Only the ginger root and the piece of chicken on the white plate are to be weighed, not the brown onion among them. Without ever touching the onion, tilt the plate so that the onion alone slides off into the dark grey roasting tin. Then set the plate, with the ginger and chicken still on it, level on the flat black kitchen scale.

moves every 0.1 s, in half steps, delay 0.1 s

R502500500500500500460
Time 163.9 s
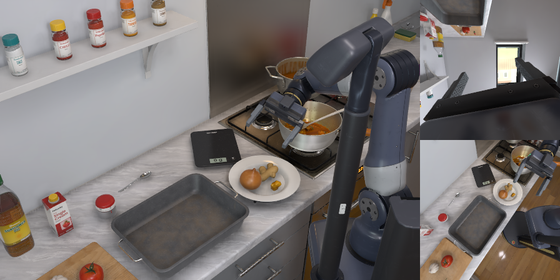C536 R538697519440531427580525445110e608638497

R509508502504502501460
R520522508513506503460
R541548520531512510460
R562576532548520514460
R576594539559524516460
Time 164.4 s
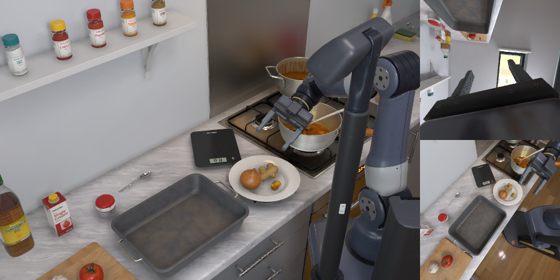C536 R546707524431541440572542445071e612637493

R580600542561524518460
R581604544561524516460
R578600543558524514465
R578600541558524514500
R576600539558524514500
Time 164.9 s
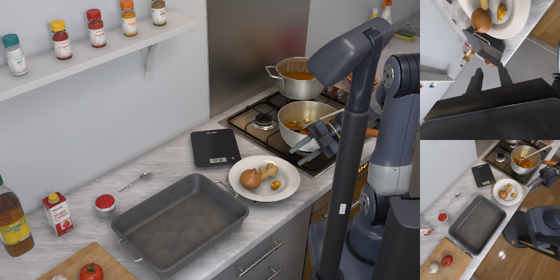C536 R565732534415549480553576462030e615637492

R571594536552522514500
R564586532545518511500
R550568526537514509500
R532542516524510505500
R518522507513506503500
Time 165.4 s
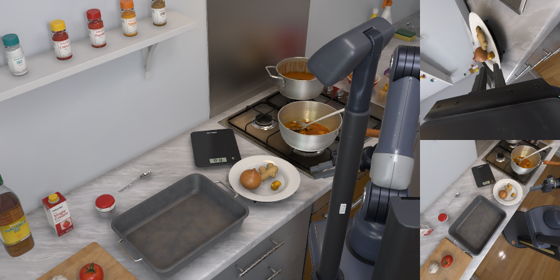C536 R580753543409539515537592490018e629646521

R507510503506502501500
hold
hold
hold
R494506499
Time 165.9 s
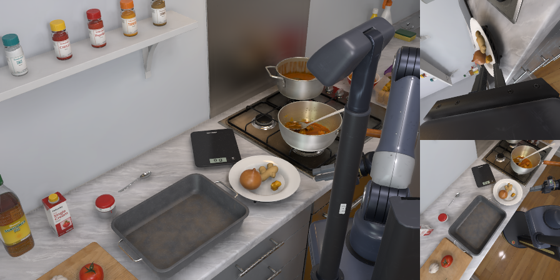C536 R582755544409537518537593493018e633649527

R486514501501502504500
R478524505502504510500
R475530507503504514500
R469532507503504514500
R466528503503504514500
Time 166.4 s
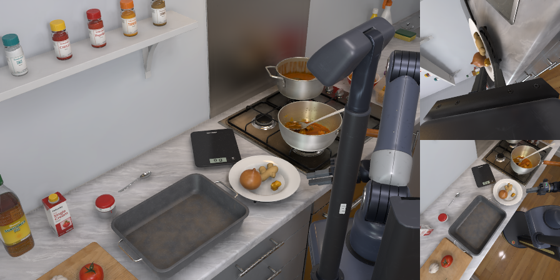C536 R576762545407529521528596494018e633661542

R462520496502508510500
R459510488501512504500
R456504487500516500500
R457504491500520500500
R462504494500520500500
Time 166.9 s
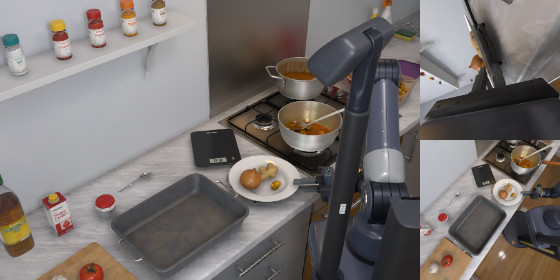C536 R564765543409525533523597491018e619672554

R471502496500516500500
R481500498500512500500
R487500499500508500500
hold
hold
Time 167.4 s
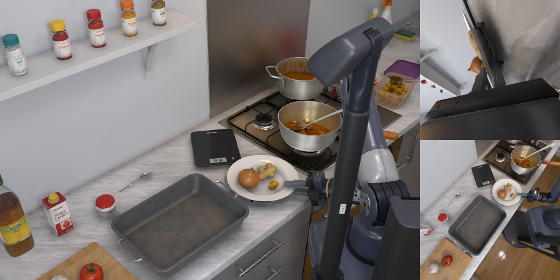C536 R560765543413526542523597489018e605675556

hold
R498498500
R496494503500500502500
R493494506
R491496508
R491498508
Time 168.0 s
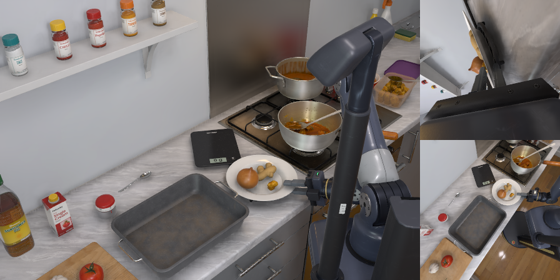C536 R559765543413525542523597489018e603674555

R495498505
hold
R498500500
hold
hold
R503496504
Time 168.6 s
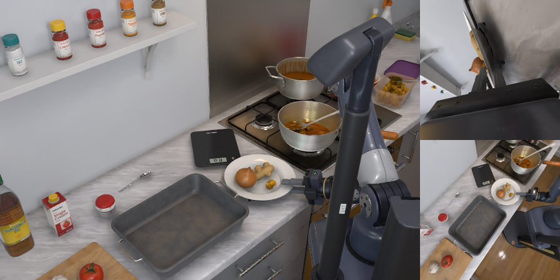C536 R558765544413525542522597489018e602674555

R505492505
R504492507
R501496506
R499500506
R499500504
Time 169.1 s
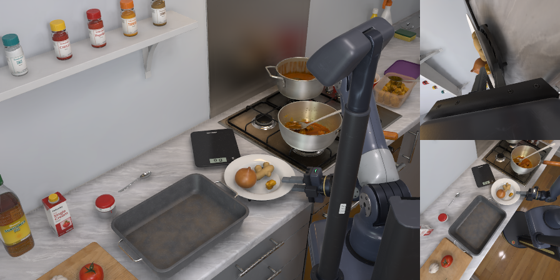C536 R558764546413525542522597489018e604671553

R500500502
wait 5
R502498498
hold
hold
hold
R502500500500500500482
hold
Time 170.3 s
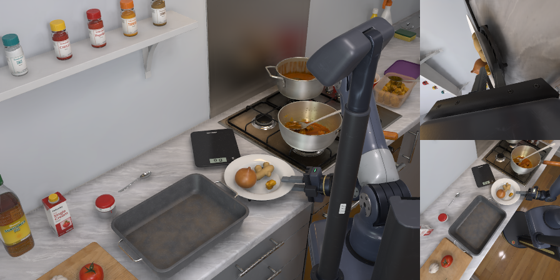C536 R558764546413525542522597489018e604671553

R502498498
hold
hold
hold
hold
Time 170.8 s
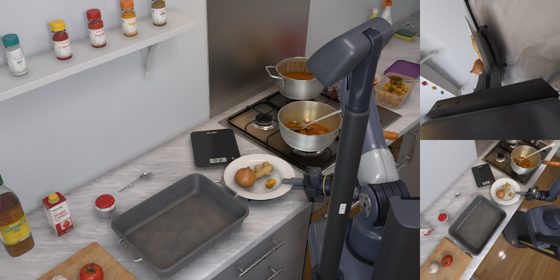C536 R558764546413526542523597489005e604671553

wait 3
R502496500
hold
hold
R502488500503500504500
R500480500503500505500
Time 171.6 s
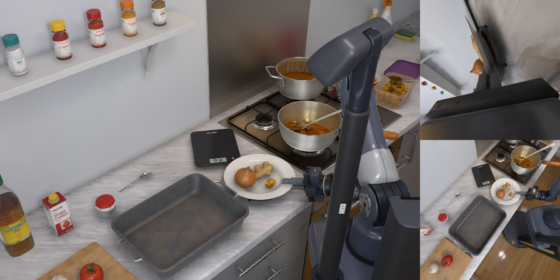C536 R558763546413525542523597489005e604670552

R500468498506500511500
R502462498509500514500
R502462500507500515500
R502470500504500511500
hold
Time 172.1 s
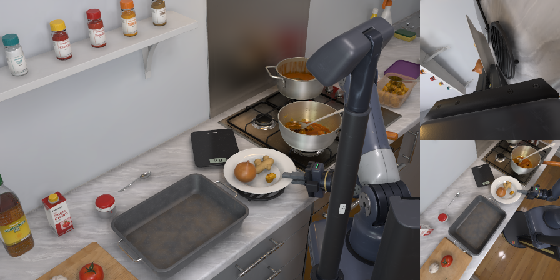C536 R558757546411519542517598492006e605667550

R500492498504500507500
R500494500504500507500
R502494500504500507500
R502494500504500507500
hold
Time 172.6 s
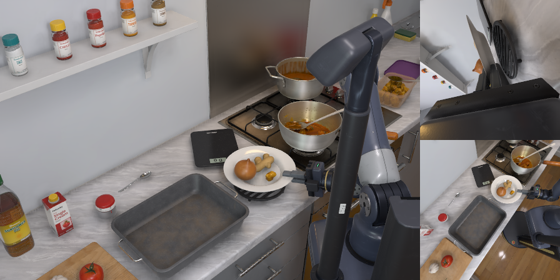C536 R558756546411517543515599493006e606667549

hold
R499486496
R495478495502498508500
R481472486502494508500
R466470476502490508500
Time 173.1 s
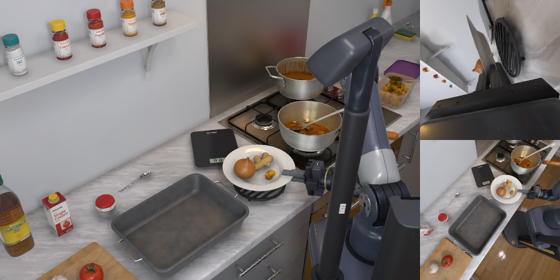C536 R557754546410516542514599493006e605665548

R451470461501484506500
R441472451501480506500
R439478443503478505500
R440482439504478507500
R444486436502478508500
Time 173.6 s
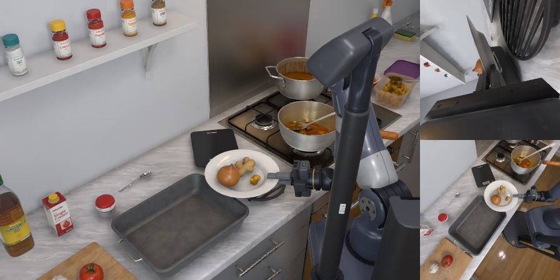C536 R540748532404516524516599496006e589656532

R447486431501478506500
R453488430501480506500
R456490425501480506500
R460494427501480506500
R464492424501480506500
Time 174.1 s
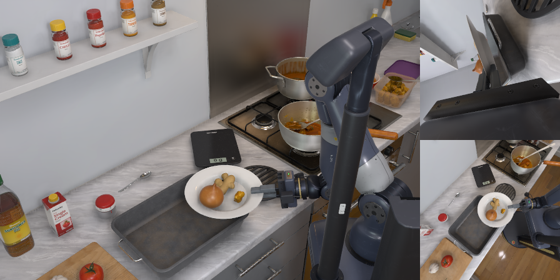C536 R528747515402516507516599499006e577654521

R467492419499480506500
R473492418499480506500
R477494419499480506500
R481494420499480506500
R487494429499482506500
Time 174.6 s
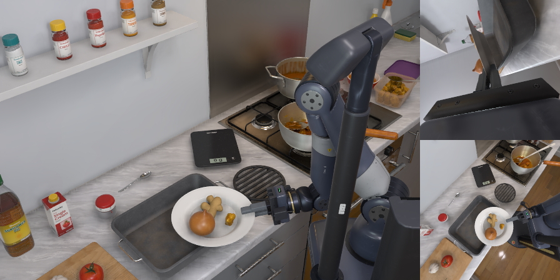C536 R519747491402517487516599502006e566654502

R492494444499486506500
R497494464499492506500
R497494478499496506500
hold
R502492498497500507500
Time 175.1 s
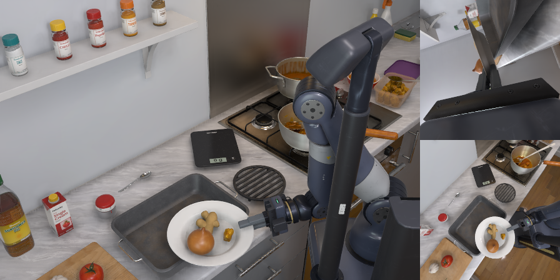C536 R518747481403517480516599504006e564654496

hold
R502494500
R500494502495498505500
R500488500489498496500
R502482500483500485500
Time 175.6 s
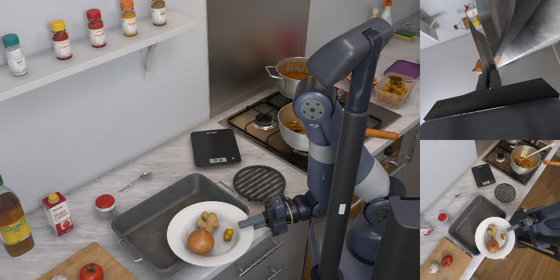C536 R518747481404519479519598500006e567652496

R504476499480500482500
R502474502478500482500
R500474502477500480500
R500478502478502484500
R501486504478504494500
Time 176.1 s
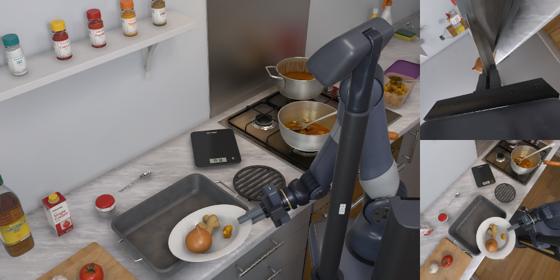C536 R518743481411537473543589483004e592639490

R500494502479504506500
R502504498483502518500
R504512497491504524500
R504510499497504523500
R504506497500502520500
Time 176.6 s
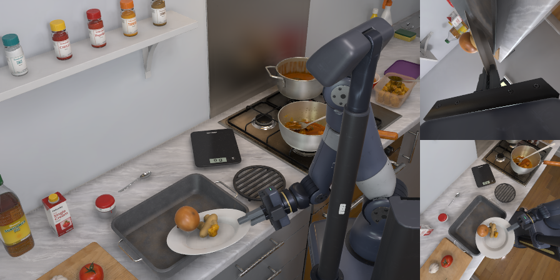C536 R518745481407526473533590471004e581644494

hold
R500494500501500506500
hold
R502494500
hold
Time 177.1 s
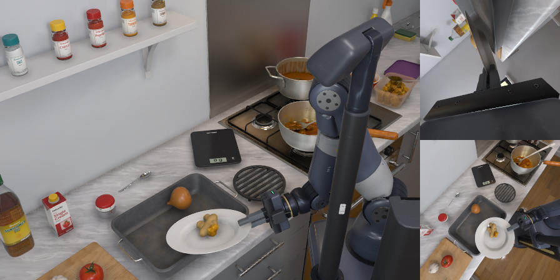C536 R518745481406522473529592472004e573648496

hold
R502494502508500507500
R503492504515500511500
R502490512521502514500
R501490524528506517500
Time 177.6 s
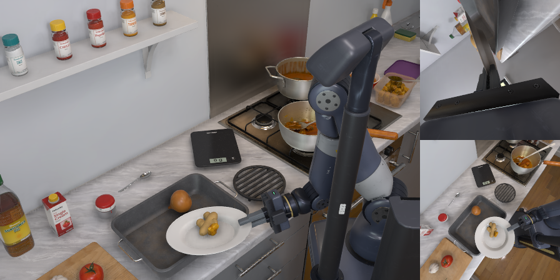C536 R518745482405520476525595482004e573648496

R503492544530510516500
R503492565528512515500
R505492581519516512500
R504494589510518510500
R505496591503520505500
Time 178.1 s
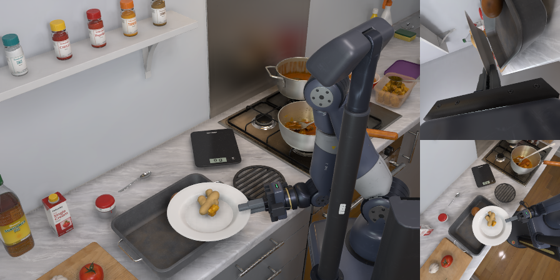C536 R519744500402516492516599500004e573650506

R505494593499520504500
R505494591499520504500
R503494591501518506500
R503496591501518506500
R503498591501520504500
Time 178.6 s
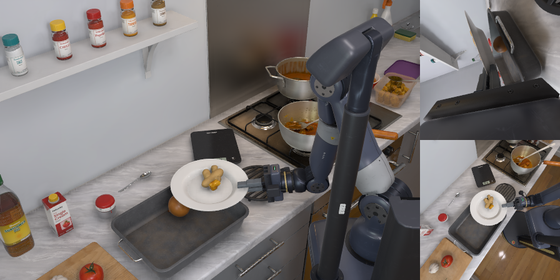C536 R519744525402515510515599497004e580651516

R503500591501520504500
R502498589501520506500
R501500592501520506500
R500500590501518504500
R500502590501518504500
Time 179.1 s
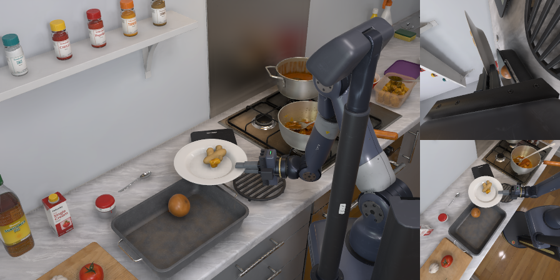C536 R519745550405516528515599494004e583653523

R500504588501520504500
R500506588501520504500
R500504588501518504500
R500506590501518504500
R498510590503518504500
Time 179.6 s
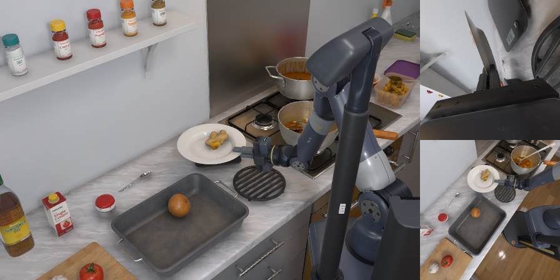C536 R518748575412517544514598490004e583657530

R498514588502518502500
R497516584500518502500
R496516570501516504500
R499516553503512504500
R499512535
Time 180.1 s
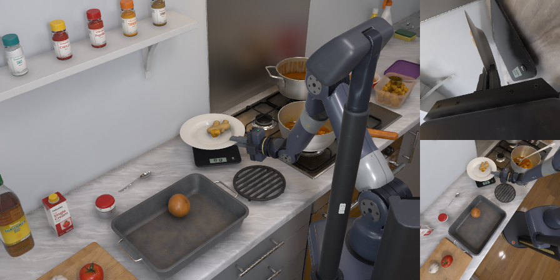C536 R517754596420519557513598486004e580664537

R500504518503502504500
R501500506503502504500
hold
R501496496505500503500
R502494498506500501500
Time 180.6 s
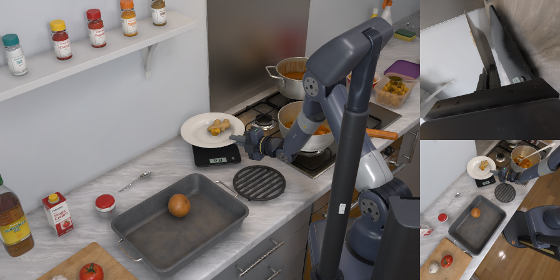C536 R517756599421519558513598486004e580666539

hold
hold
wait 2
R500500500
R496504503502500500500
R496510503499498496500
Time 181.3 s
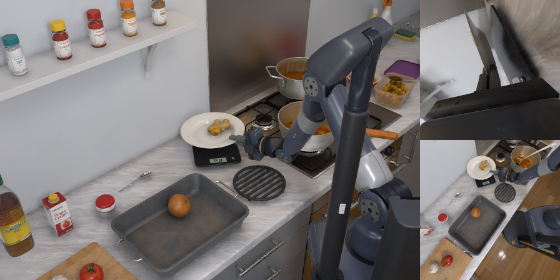C536 R517756599421519559515598487004e579666539

R498514500499498494500
R500516502499500496500
R498514500502500498500
R500508498502498502500
R502502498
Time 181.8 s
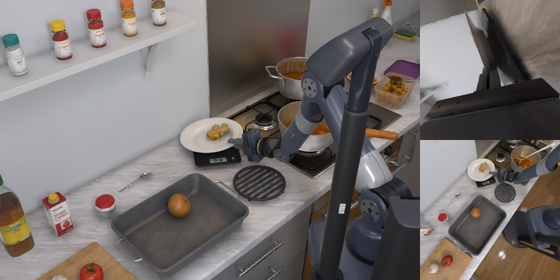C536 R516761600422526557521597485004e578668540

hold
hold
R502500498499500496533
hold
R502498498500500500500
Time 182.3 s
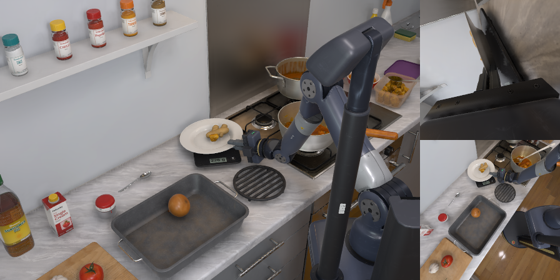C536 R516762600422526557521596484005e578668540

hold
hold
hold
hold
R502500500
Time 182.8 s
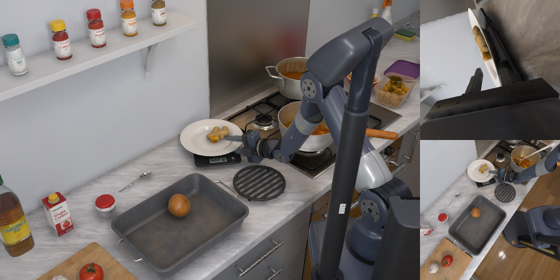C536 R516762600422527557521596484037e578668540

R504500497
R509498494498500498500
R519494486497500495500
R535492474494500489500
R548488465489500486500
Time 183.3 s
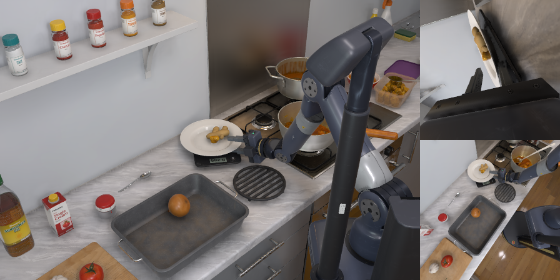C536 R519762598423530556524595482037e581664538

R549474463489500488500
R542464469494500489500
R528464480496500493500
R516470488
R509480494
